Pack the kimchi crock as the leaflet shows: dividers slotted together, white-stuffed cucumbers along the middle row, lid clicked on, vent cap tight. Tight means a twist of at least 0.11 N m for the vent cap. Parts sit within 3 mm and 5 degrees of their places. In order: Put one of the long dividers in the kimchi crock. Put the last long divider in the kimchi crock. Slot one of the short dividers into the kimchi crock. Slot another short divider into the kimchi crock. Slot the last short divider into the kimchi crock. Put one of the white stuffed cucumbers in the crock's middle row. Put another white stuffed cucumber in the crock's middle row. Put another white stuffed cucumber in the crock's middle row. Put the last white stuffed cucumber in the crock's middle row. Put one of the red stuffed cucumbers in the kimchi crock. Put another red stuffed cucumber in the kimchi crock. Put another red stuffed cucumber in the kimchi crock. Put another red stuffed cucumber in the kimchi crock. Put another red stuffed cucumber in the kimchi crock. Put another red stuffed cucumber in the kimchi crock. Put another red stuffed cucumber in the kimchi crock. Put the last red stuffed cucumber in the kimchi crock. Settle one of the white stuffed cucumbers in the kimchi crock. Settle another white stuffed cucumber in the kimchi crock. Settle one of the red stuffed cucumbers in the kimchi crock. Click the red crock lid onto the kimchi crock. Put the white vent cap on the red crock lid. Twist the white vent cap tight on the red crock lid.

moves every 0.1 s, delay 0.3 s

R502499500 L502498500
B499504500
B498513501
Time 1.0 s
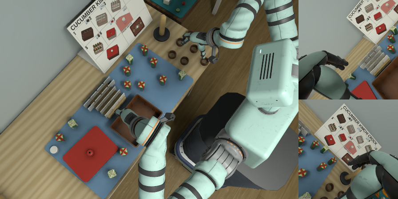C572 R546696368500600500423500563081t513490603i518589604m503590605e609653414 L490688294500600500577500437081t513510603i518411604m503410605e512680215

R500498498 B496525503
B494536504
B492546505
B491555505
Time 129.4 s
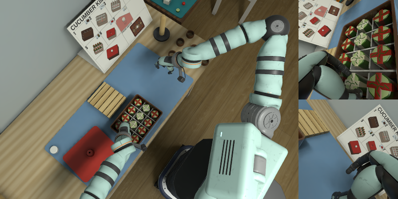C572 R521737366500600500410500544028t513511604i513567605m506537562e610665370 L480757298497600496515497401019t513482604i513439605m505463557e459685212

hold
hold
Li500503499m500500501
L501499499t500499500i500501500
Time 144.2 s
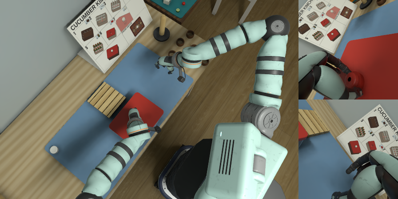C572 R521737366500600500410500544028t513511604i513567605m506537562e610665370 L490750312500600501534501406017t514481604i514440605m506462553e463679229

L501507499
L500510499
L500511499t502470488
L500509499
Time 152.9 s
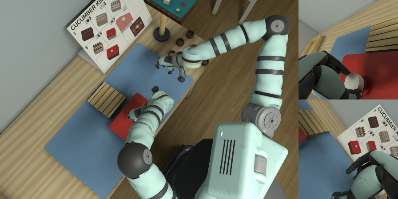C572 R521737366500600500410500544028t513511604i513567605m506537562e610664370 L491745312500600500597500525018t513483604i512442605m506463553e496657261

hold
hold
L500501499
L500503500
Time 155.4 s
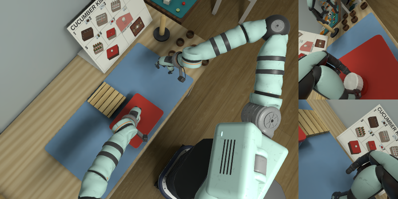C572 R521737366500600500410500544028t513511604i513567605m506537562e610664370 L491748312499600500470499405017t511482604i513441605m506463552e463675226

L500497498500559499500e514527543
L500496498500559500500e520523547
L500495498500548500500e521514541
L500496498500524501500
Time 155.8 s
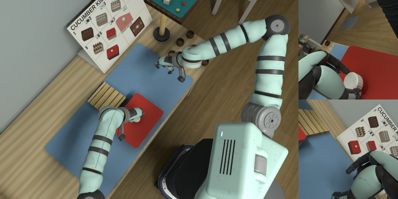C572 R521737366500600500410500544028t513511604i513567605m506537562e610664370 L491748312499600500410499456017t512481604i513440605m506463552e462696232

hold
L500496497499500501500
hold
hold
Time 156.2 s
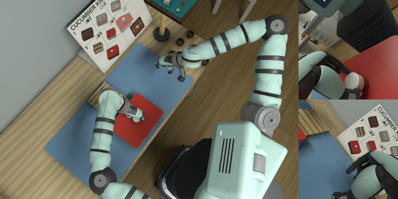C572 R521737366500600500410500544028t513511604i513567605m506537562e610664370 L491748312501600501402501520017t513482604i513441605m506463552e468702246

L500498498500492501500t501493499i501509498
L500499499500482501500t500499500i500501500
L500499498500470500500t500501500i500499500
L500499498500458500500t500502500i500498500
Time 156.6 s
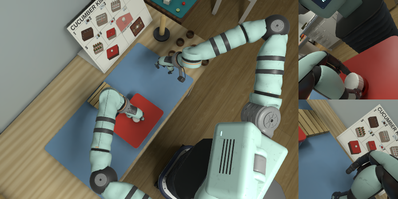C572 R521737366500600500410500544028t513511604i513567605m506537562e610664370 L491748312501600500402501520017t512482604i513441605m506463552e468702247

L500499499500449500500t501502500i500498500
L500499499501443500500t501503500i500498500e486488460
L500499499501441500500t500502500i500498500
L500498499501441500500
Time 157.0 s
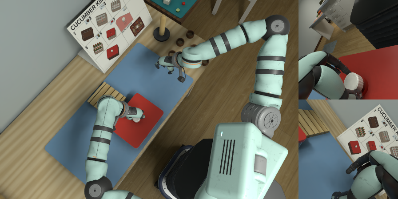C572 R521737366500600500410500544028t513511604i513567605m506537562e610664370 L491748312500600499402500478020t512484604i513439606m506463552e464703237

L501498499502444500500
L502497499502447499500m500500502
L502497499502447499500m500501504
L502498499501446500500m500501506
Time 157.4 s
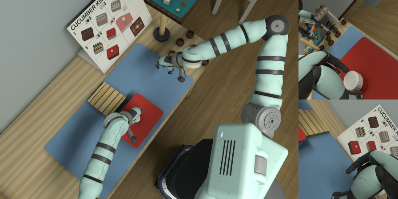C572 R521737366500600500410500544028t513511604i513567605m506537562e610664370 L490749312499600498454498411024t512486604i513436606m506463552e459693224

L502497500501444500500t501500500m500501506
L502497500501442501500m500500505
L501498499501441501500m499500504
L501498499501441501500
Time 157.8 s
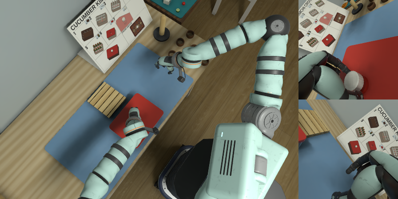C572 R521737366500600500410500544028t513511604i513567605m506537562e610664370 L490749312501600498532498405024t512486604i513436606m506464556e461685228

L501498499500443502500
L502499498499448501500e552465543
L501498498499456501500e562458537
L499495499501475502500e543471520
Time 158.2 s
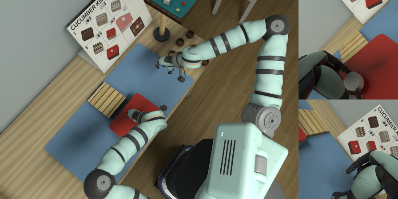C572 R521737366500600500410500544028t513511604i513567605m506537562e610664370 L491748312502600500593498464023t513486604i513436606m505464561e472675247

L499495499501491501500
hold
hold
L500499499
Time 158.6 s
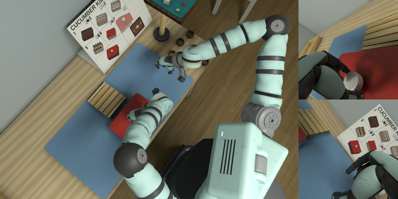C572 R521737366500600500410500544028t513511604i513567605m506537562e609664370 L491748312500600500597500523024t513486604i513436606m505464562e493660261

hold
hold
L501498499
hold
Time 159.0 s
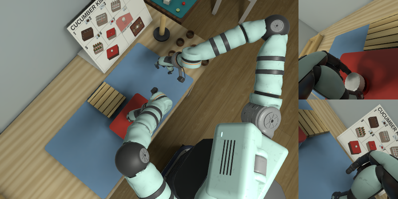C572 R521737366500600500410500544028t513511604i513567605m506537562e609664370 L490748312500600500597500525024t513486604i513436606m505464562e494660262

L500499499
hold
Lt500499500i500502500
L501498499501506500500t500495500i500506500
L501498498501514500500
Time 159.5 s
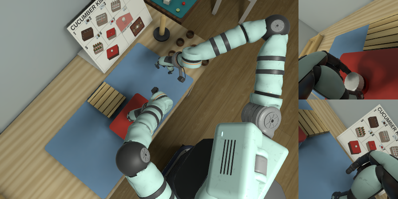C572 R521737366500600500410500544028t513511604i513567605m506537562e609664370 L491748312500600500597500525024t513486604i513436606m505464562e494660262

L500499498500525500500t500495500i500506500
L499499498500537500500t500496500i500501499
L500499499500548500500t500497500i500505499
L500499499500555500500t500492498i501510497m500500499
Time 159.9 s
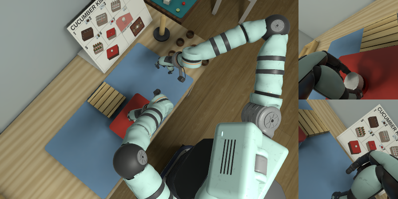C572 R521737366500600500410500544028t513511604i513567605m506537562e610664370 L491748312500600500599500510019t513483604i513438606m505464562e492659260

L500499498501557500500t500487497i501516497m501500497
L500499498501558499500t500486497
L500499498500555499500i502514497m500500497
L500499498500552500500m500500497e484512470
